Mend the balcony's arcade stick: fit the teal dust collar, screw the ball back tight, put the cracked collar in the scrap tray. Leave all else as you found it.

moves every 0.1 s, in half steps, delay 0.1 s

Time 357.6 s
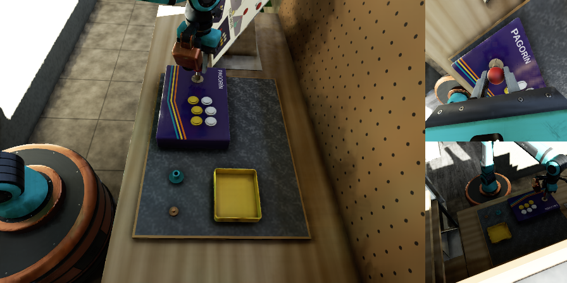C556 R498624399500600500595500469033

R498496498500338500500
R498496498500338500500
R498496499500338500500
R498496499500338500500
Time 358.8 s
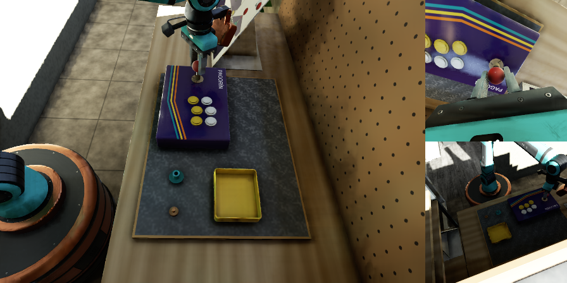C556 R498624399500600500434500575033

R499496498500338500500
R497496499500338500500
R498496498500338500500
R498494500500338500500
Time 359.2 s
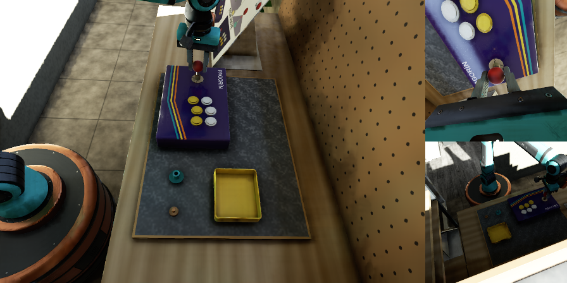C556 R498624399500600500400500501033

R498494500500338500500
R498494499500338500500
R498494499500338500500
R499494499500338500500
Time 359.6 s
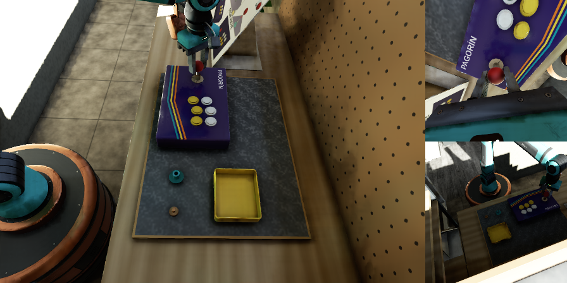C556 R498624399500600500432500427033

R497494499500346500500
R497494499500384500500
R498494498500430500500
R498494500500468500500
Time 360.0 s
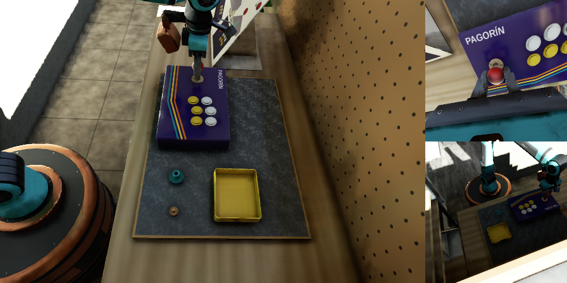C556 R498624399500600500505500400033

hold
hold
hold
hold
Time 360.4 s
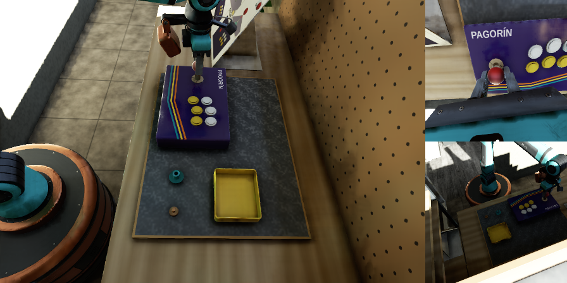C556 R498624399500600500518500402033

R498494500500500500514
R498494500500500500511
hold
hold
R498500498500508500500
